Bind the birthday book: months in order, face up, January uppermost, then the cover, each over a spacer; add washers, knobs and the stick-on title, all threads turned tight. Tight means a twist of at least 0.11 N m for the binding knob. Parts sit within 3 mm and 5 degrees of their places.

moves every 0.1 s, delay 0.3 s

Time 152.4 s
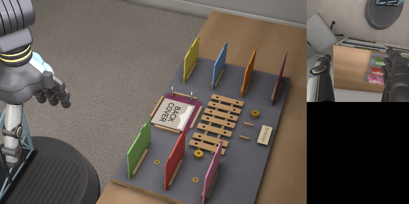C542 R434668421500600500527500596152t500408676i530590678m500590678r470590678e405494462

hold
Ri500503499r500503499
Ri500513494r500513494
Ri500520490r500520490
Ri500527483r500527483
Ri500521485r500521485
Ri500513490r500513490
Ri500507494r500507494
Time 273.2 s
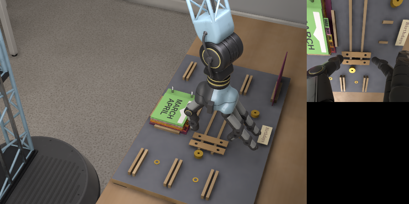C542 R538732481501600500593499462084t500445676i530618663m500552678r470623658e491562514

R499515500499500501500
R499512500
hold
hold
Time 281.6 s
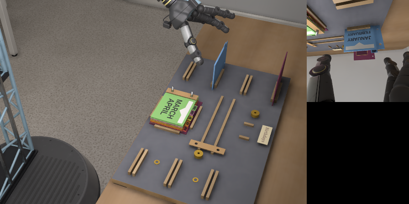C542 R541709557570562465549493587152t500408676i530624657m500591678r470624657e451575640

R506512500497496499500
hold
hold
hold
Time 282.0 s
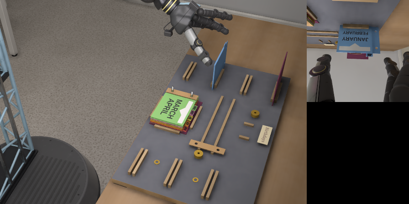C542 R544713559577556469538500593152t500408676i530624657m500591678r470624657e445588645

hold
R501507499
R502514499
R503522498
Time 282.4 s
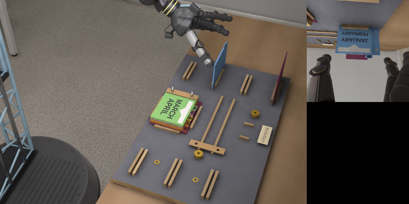C542 R545714559577556470536500593152t500408676i530624657m500591678r470624657e445591644

R504525498
R505527498
R505526498
R504522498
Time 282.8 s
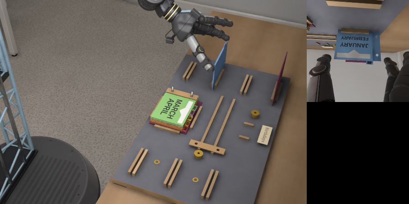C542 R546720558577556470537500593152t500408676i530624657m500591678r470624657e445596644

R502516499501500500500
R501509499
hold
hold
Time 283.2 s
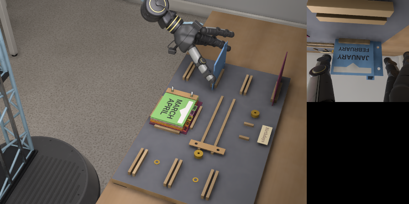C542 R548730558577556470537500593152t500408676i530624657m500591678r470624657e446606641

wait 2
Rt500501500m500498500
Rt500505500m500495500
hold
Rt500504500m500496500
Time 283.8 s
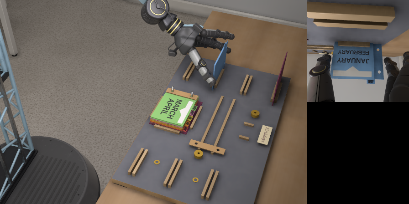C542 R548731558577556470537499593152t500408676i530624657m500591678r470624657e446608641

Rt500504500m500496500
Rm500496500
Rt500500501i500500501m500497501r500499501
Rt500502501i500496504m500494502r500494505
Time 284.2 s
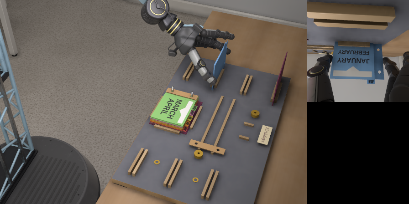C542 R548731557577556470537499593149t500413676i530624657m500585678r470624657e446608640

R499498500i500493506r500493506
R499490500t500505501i500493506m500494502r500492506
R500481500i500492506r500492506
R500475499500501501500i500492506r500492506
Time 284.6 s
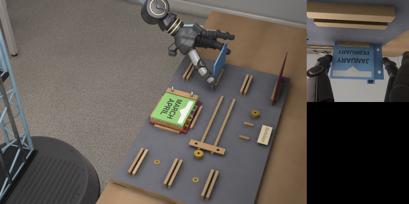C542 R548731557577556470537499593147t500413676i530623659m500583678r470621660e446608640

R498475497500501502500i500493505r500493505
R496481494501503506500i500494504m500493502r500493505
R493489490501504510500
R491496486502506514500i500496502
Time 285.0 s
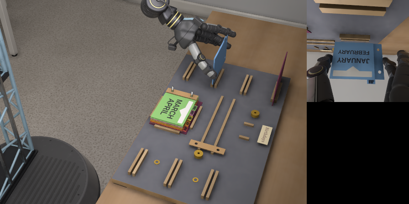C542 R548725557577556470537499593146t500414676i530614665m500584678r470613666e447601641

R488499482502507517500
R487499482503507519500i500497501
R487500482503507520500
R487500482504507520500
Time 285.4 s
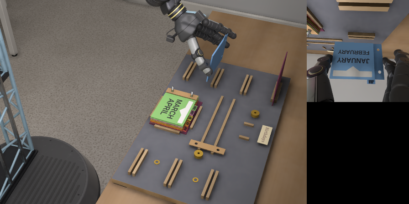C542 R545720554568566467542503591146t500414676i530608670m500584678r470606671e455586637

R487500481504507520500
R487500480504507520500
R487501480505506520500
R486501481507505520500
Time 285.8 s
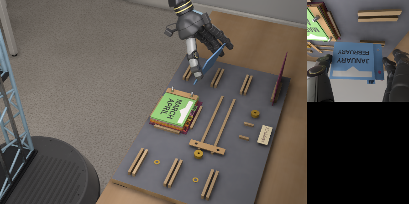C542 R539721547545581464548512587146t500414676i530605671m500583679r470606671e469567620

R487500480508504519500e526476426
R487501480509503518500e521484430
R486502481510503518500e518490430
R486502480512502518500e516494427
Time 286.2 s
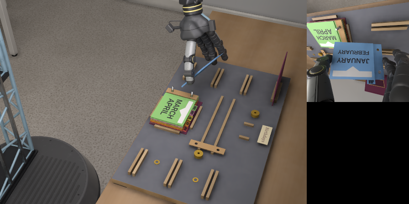C542 R532721538516593467551521584146t500414676i530605671m500583679r470606671e481553595

R486502478513501517500
R486502479514501516500
R486502480515500515500
R487503480516499515500
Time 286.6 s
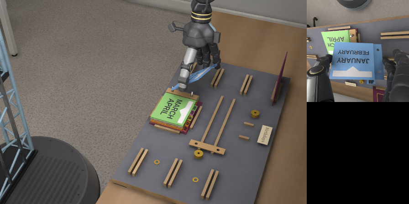C542 R526722530492598479548522585146t500414676i530605671m500583679r470606671e489548569

R486503479517499514500
R486503479516499514500
R486503479516499514500
R488506482515499513500
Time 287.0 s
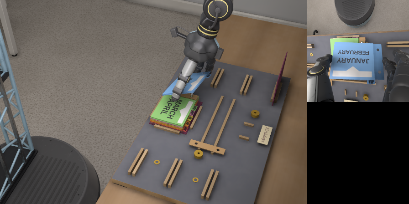C542 R520723523472596498543515589146t500414676i530605671m500583679r470606671e492550541

R489508483513499511500
R491513489509500508500
R494515493506500506500
R497513498
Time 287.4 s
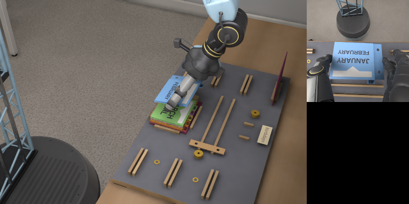C542 R515724516457589514540505592146t500414676i530605671m500583679r470606671e491560518

hold
hold
hold
R500504500501501501500
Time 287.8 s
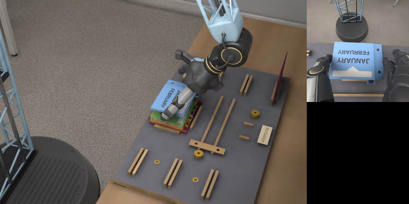C542 R513729513449583522539499592146t500414676i530605671m500583679r470606671e491571511

R499508499502501502500m500495501
R498510498
R500510499
R500512500
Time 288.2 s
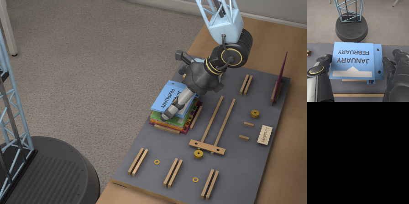C542 R513730513448582523540499592146t500414676i530605671m500583679r470606671e491572510

R500514501t500503501m500496501
R500510500t500501500m500499500
R500505500t500499500m500501500
hold
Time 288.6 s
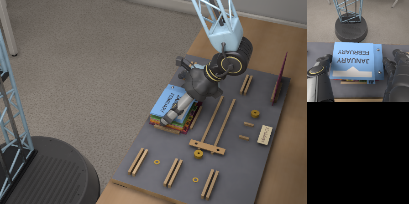C542 R512734513447582524540498592146t500414676i530605671m500583678r470606671e491578509

R500501500t500499500
Rt500499500m500501500
Rt500498500m500502500
Ri500501499r500501499
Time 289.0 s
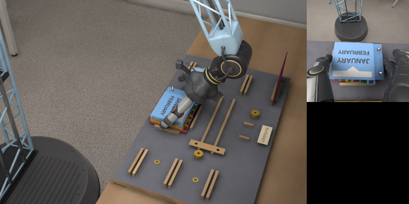C542 R512737513448582524540498592149t500413676i530605671m500585678r470606671e491580509

R501495499i500510494m500502500r500510493
R504487498i500515491r500514490e501490504
R508479495499502500500t500499500i500514490r500514490
R510474493498505500500i500509493r500509493
R511475489496509499500i500504496r500505496
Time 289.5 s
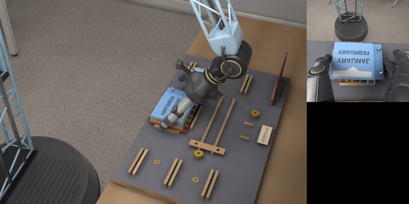C542 R512737513448582524540498592152t500410676i530608669m500588678r470608669e491580509

R510480486495513498500r500502498
R509487484494516497500t500504500i500505495m500496500r500502498
R508491484493517497500t500507500m500492500
R507493483492517497500t500509500m500490500
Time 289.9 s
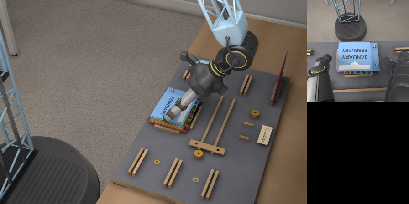C542 R516727510450583525546501589152t500409676i530620661m500588678r470623659e491572509

R506494485492518497500t500510500m500490500
R506494485493518497500t500509500m500490500
R506495485493517497500t500508500m500490500
R506496484493517497500t500506499m500489500
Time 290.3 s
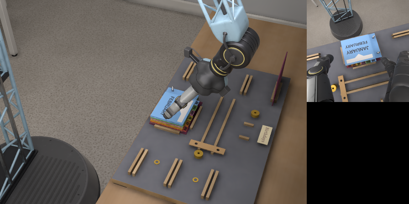C542 R520723504458587527563506578144t500415676i530620661m500582678r470622659e489565506

R507496485492517497500t500506499m500489500
R506498484492517497500t500507499m500489500
R506499485492517497500t500508500m500489500
R506500485492517497500t500509500m500495500
